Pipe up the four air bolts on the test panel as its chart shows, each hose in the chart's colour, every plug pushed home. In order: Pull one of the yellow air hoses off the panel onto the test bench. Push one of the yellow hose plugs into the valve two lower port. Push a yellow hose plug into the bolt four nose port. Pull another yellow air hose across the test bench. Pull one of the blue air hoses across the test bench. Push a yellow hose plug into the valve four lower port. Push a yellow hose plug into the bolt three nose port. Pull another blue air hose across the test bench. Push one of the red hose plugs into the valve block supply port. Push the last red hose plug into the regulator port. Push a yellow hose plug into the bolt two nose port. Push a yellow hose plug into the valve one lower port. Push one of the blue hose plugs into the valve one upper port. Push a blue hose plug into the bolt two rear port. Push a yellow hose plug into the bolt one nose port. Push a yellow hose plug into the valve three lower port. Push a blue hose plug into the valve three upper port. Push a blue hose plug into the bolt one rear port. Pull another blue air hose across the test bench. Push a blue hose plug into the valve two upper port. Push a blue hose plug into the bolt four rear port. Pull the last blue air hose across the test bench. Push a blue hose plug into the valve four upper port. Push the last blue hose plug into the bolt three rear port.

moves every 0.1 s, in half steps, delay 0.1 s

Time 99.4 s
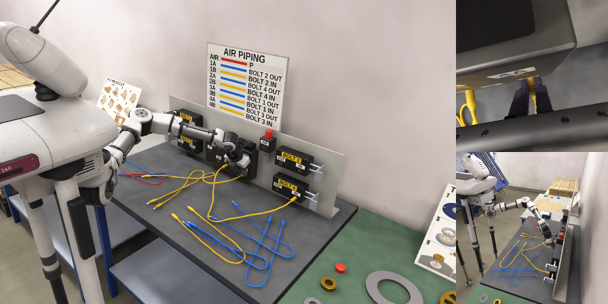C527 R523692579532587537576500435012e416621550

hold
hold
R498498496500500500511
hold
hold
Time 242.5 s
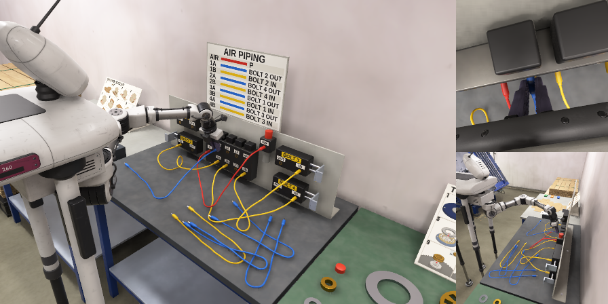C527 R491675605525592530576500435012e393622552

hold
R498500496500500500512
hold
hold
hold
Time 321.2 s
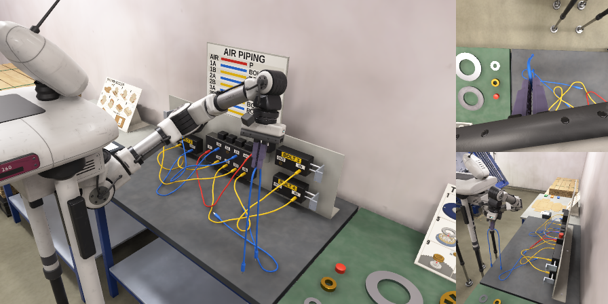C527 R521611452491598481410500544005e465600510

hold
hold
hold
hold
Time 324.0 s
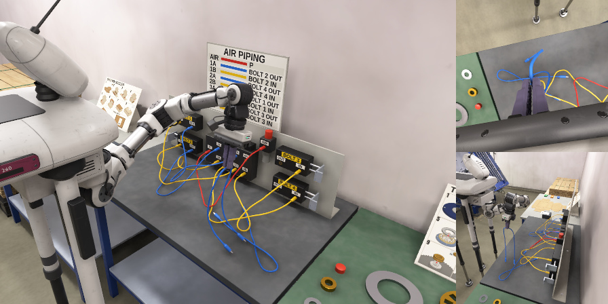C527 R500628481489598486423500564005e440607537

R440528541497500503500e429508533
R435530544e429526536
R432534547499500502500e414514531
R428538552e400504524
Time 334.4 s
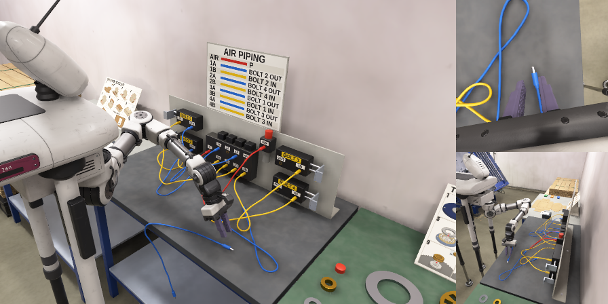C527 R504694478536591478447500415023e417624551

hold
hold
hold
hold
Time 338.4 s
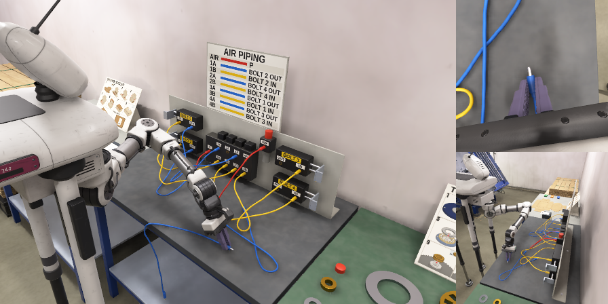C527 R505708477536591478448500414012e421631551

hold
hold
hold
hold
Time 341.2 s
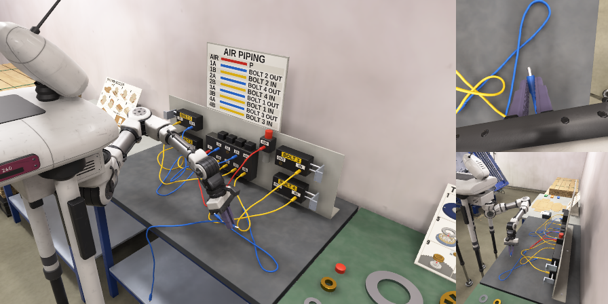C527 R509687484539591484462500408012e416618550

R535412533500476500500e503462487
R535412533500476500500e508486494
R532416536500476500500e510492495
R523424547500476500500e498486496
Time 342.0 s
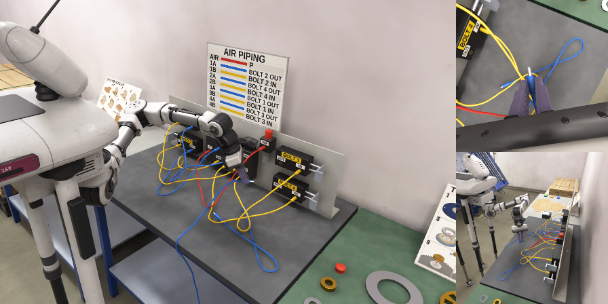C527 R520652503542591498497500400012e416611548

R493454590502478501500
R495454588500478500500
R493454590501478498500e483498501
R491458590503478500500e490508505
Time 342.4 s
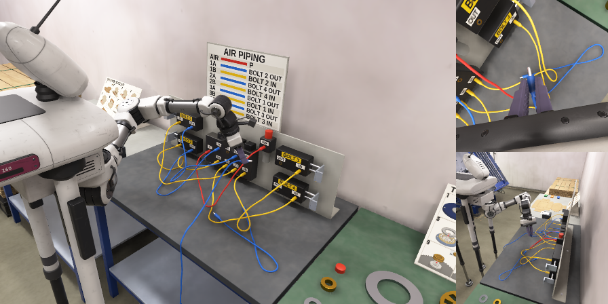C527 R518642523542591505513500401012e410609548

R486466589502478501500
R478484587500476500500
R469500584500476500500
R459516584500478500500e456508504
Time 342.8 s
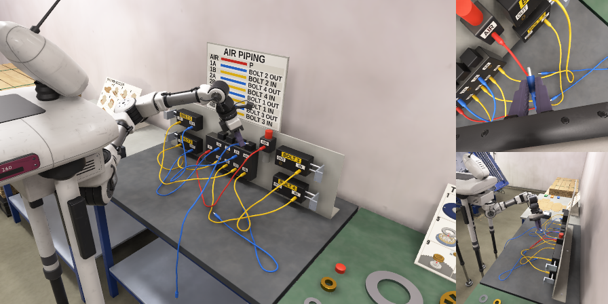C527 R515635542540591513530500405012e406610549

R452526583500478500500e451510505
R450530581503478500500e451514505
R450530581502478501500e456518504
R453536581500478500500e460518503
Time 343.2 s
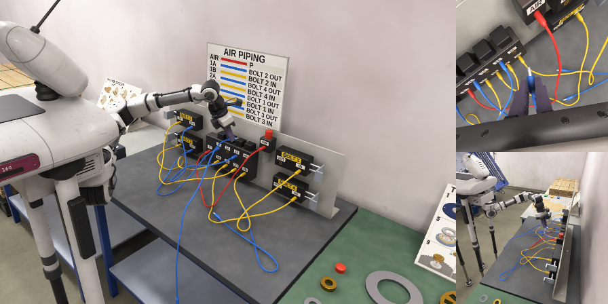C527 R505640560538590520545500411012e396613550

R457546582500476500500e466518502
R464562580500470500500
R472578574500468500500
R482586566502470501500
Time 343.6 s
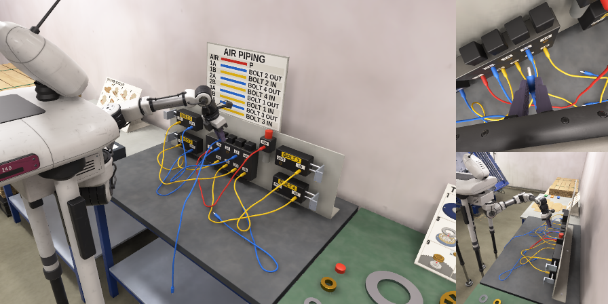C527 R495652580533591527564500423012e389620551

R487584555502474501500e502532507
R494572537500484500500e499526504
R499556520500492500500
R503538508
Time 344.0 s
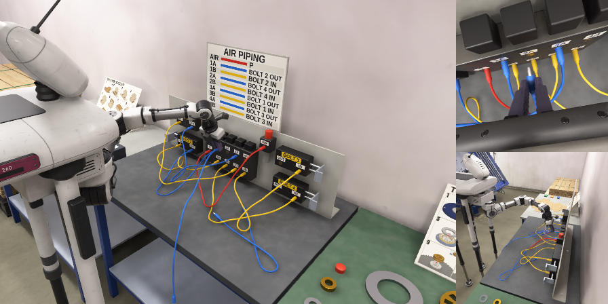C527 R493668590528591532575500434012e389625552

R503524503
hold
R500502500
hold
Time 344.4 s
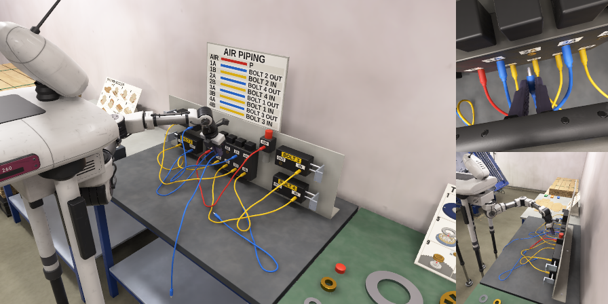C527 R494674591527591532576500435012e389628553

hold
hold
hold
hold
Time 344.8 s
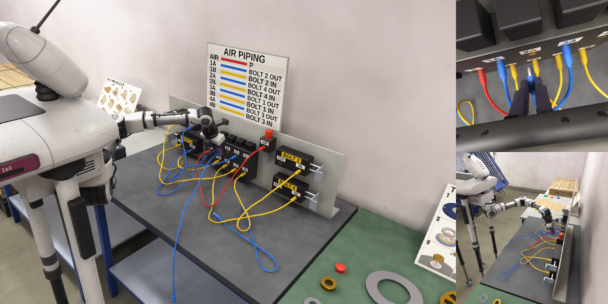C527 R494674591527591532576500435012e389628553

hold
hold
hold
hold
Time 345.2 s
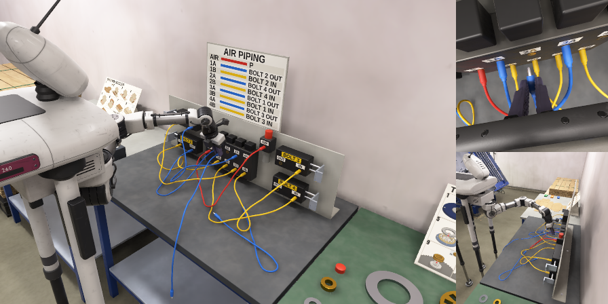C527 R494674591527591532576500435012e389628553

hold
hold
hold
hold
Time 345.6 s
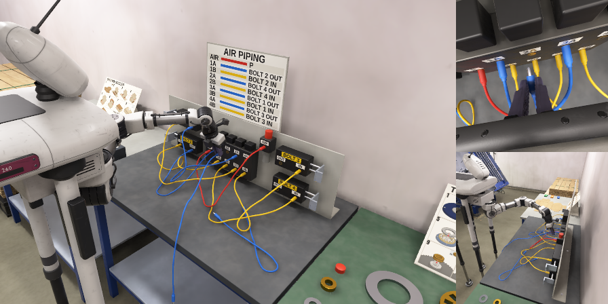C527 R494674591527591532576500435012e389628553

hold
hold
hold
hold
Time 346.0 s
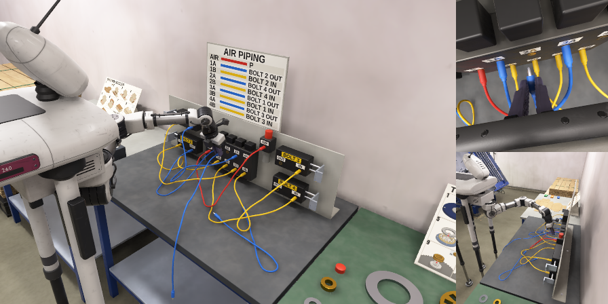C527 R494674591527591532576500435012e389628553

hold
hold
hold
hold
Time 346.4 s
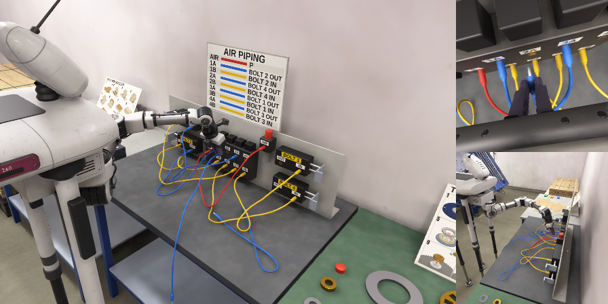C527 R494674591527591532576500435012e389628553

hold
hold
hold
hold
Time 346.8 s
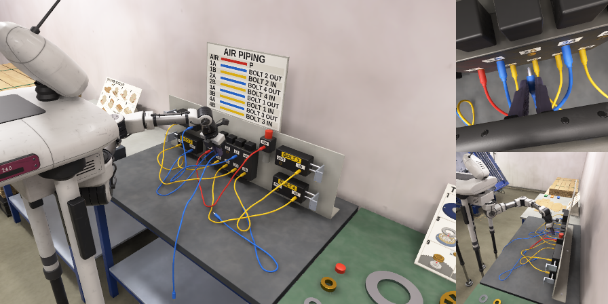C527 R494674591527591532576500435012e389628553

hold
hold
hold
hold
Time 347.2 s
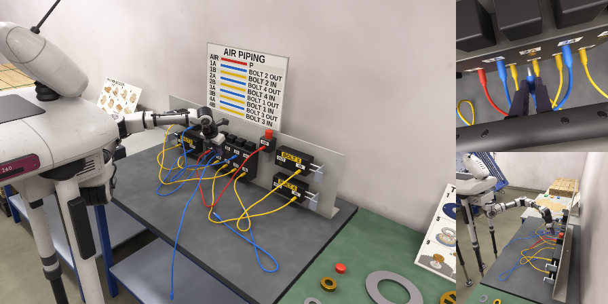C527 R494674591527591532576500435012e389628553

hold
R509502502
R517504504
R522506508
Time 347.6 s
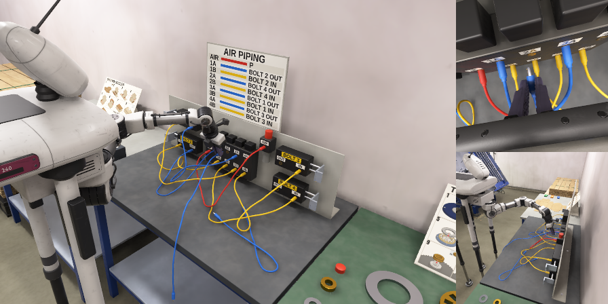C527 R494674591527591532576500435012e390628553

R522504511
R519502514501500498500
R515500516
R509500514
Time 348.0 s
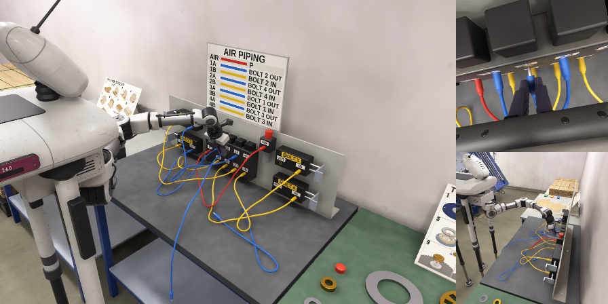C527 R499675594528591532576500435012e395630553

R509498511
hold
hold
hold
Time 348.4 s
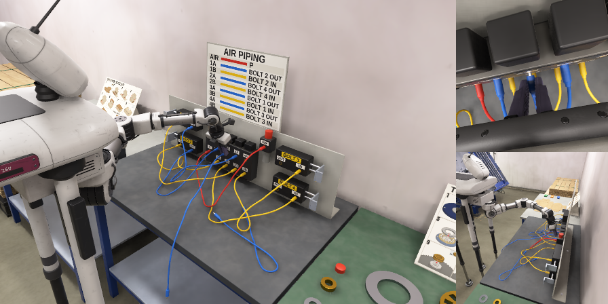C527 R500675595527591532576500435012e397630553

R505500507
R508500509e506494500
R512498513
R514500517
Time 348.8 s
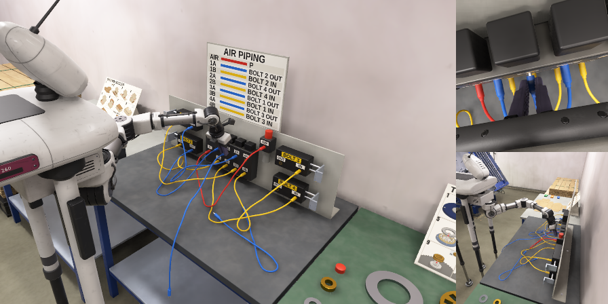C527 R500675595527591532576500435012e397629553

R515500519
R511500515
hold
R508500509
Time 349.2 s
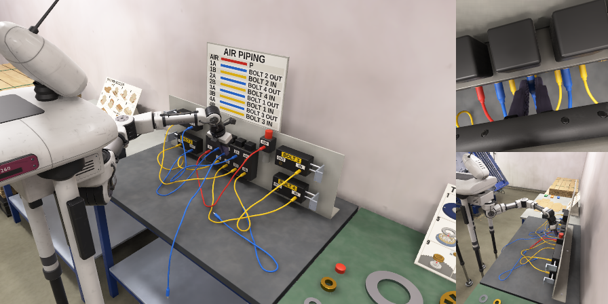C527 R501675596526591531576500435012e399629553

R505500507
R502500501
R498500499
R497500497
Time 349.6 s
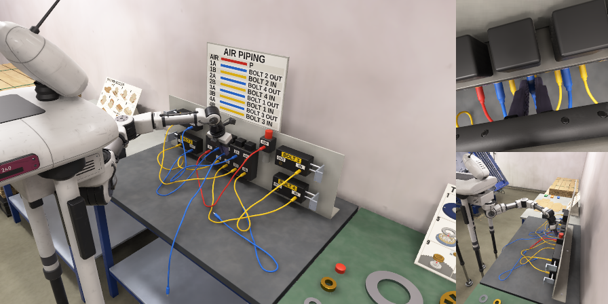C527 R501675596527591532576500435012e398629553

hold
hold
hold
hold
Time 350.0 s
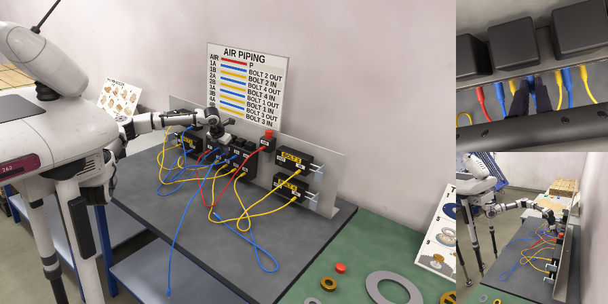C527 R501675596528590533576500435012e397630553

hold
R497498497
hold
hold
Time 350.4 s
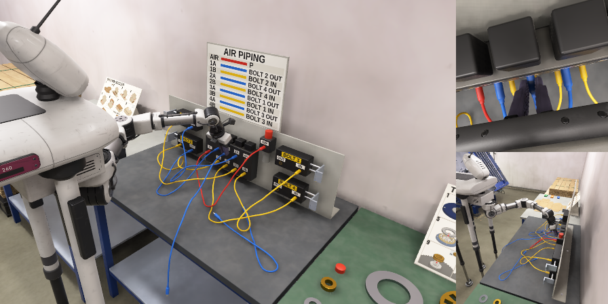C527 R501675596528590533576500435012e397630553

hold
hold
hold
hold
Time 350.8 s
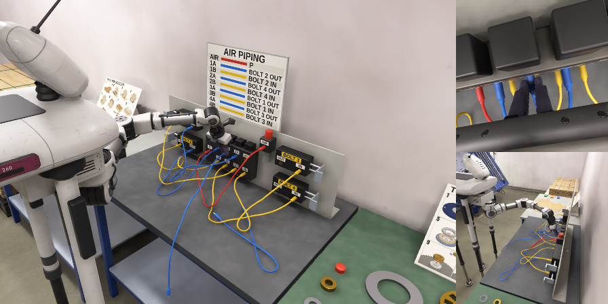C527 R501675596528590533576500435012e397630553

hold
hold
hold
R497498497499500502511
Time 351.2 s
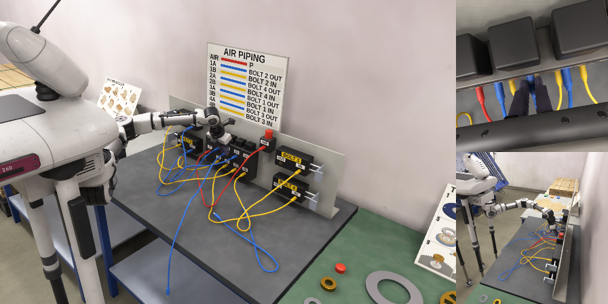C527 R501675596528590533576500435012e397630553

hold
hold
hold
hold
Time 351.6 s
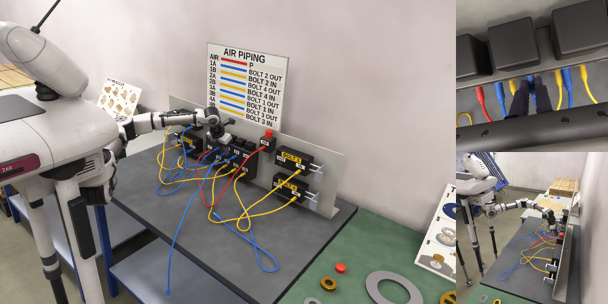C527 R501675596528590532576500435012e397630553

hold
hold
R497494497
R495482493
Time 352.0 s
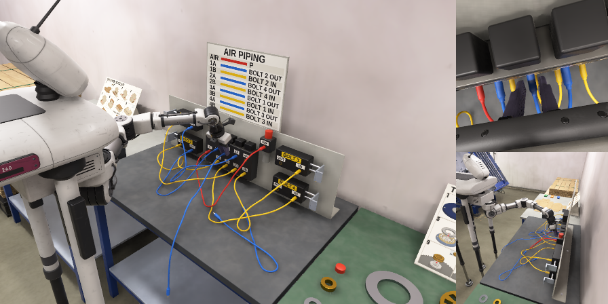C527 R501675596528591532576500435023e397630553

R489464485500504500500
R484448476500510500514e476472495
R478440465497530503500e468472494
R472440449496552505521e463480494
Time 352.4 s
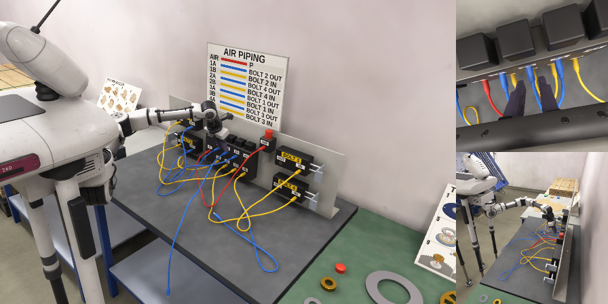C527 R498666592529591531572500430023e394626553

R468452430495572506500
R464464410495586506500
R459480392496592505500e453524496
R454494383499592504500e456528496
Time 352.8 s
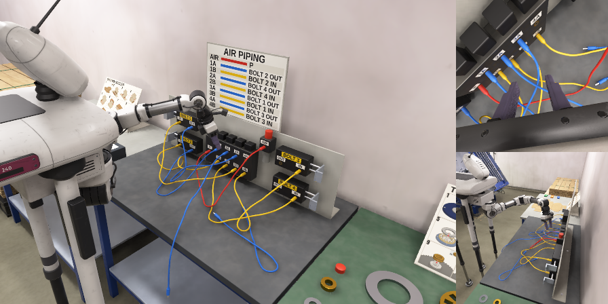C527 R491656575537593509524500403044e385625552

R453498377500592503500e463534497
R452500376499592502500e473534498
R450504374497592503500e487530499
R452508376499590504500e496528502
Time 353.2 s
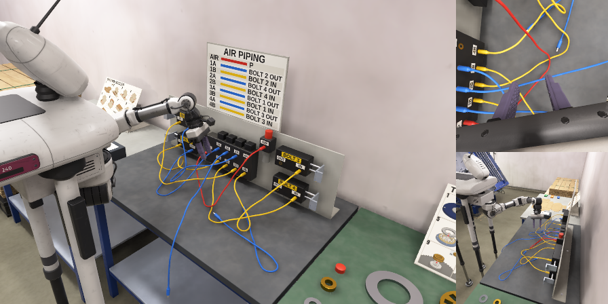C527 R480656549533593486458501409044e376631551

R456518377500584503500e507532504
R459528377500580503500e516536506
R461536378503576503500e522530506
R462542379503574503500e529530507
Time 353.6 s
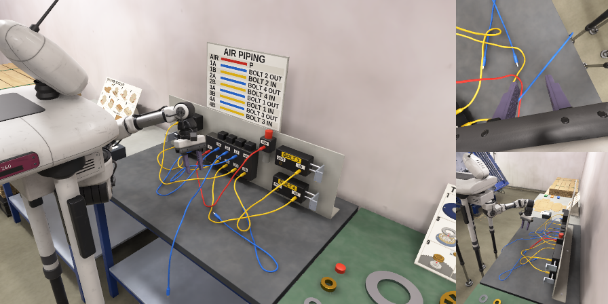C527 R471660522517594472413501450044e377638551

R464548389500568503500e533536508
R469552401499560502500e534534506
R475560422500546500500
R481566446500534500500
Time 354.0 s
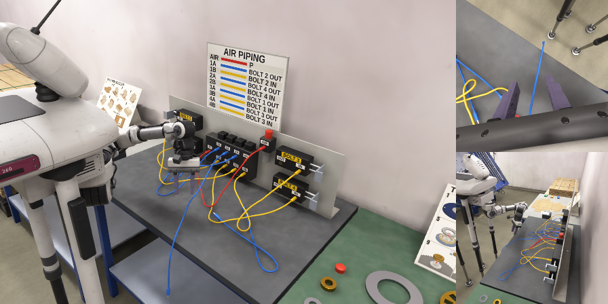C527 R463671500502595469400501496044e383645553

R486556467500522500500
R490538481500512500500
R495520490
hold
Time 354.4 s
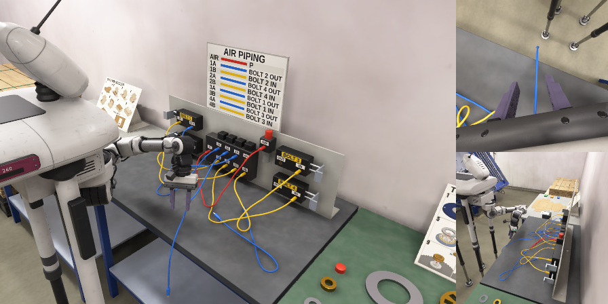C527 R461682493497595470401501510044e386652552

hold
R498510499500502500500
R497524497499504502497
R495542496499508502500e493520496
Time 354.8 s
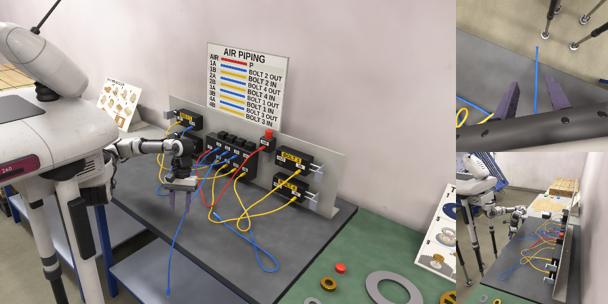C527 R460684493497595470401500511044e386653552

R494556495500510500500e492522493
R494562492500508500500
R495558493500506500500
R495548493500504500500
